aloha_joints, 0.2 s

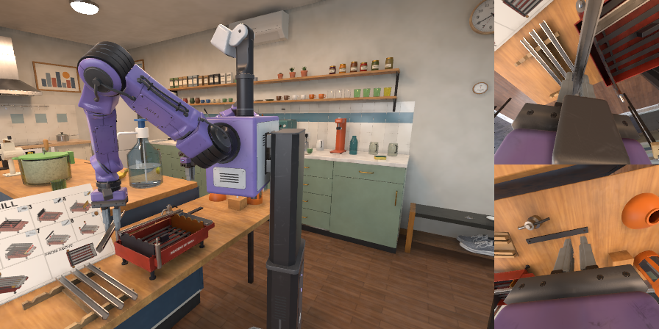R joints 131 51 26 101 94 69 25, 499 -341 184, 0 0 -100, -24 -97 0, 16. L joints 149 37 8 125 -52 -49 1, 405 287 185, 1 2 -100, -83 -56 -2, 17. Torso joints 837. Base. Camera -255 868 540, 32 -93 -20, -95 -32 -1
[2.594, 0.651, 0.147, 2.189, -0.914, -0.850, 0.010, 0.19, 2.281, 0.883, 0.460, 1.759, 1.632, 1.197, 0.433, 0.17, 0.837, 0.000, 0.000, 0.000]

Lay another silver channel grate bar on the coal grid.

[2.492, 0.538, 0.332, 2.229, -0.945, -0.832, -0.054, 0.00, 2.280, 0.884, 0.460, 1.759, 1.632, 1.196, 0.433, 0.17, 0.837, 0.000, 0.000, 0.000]
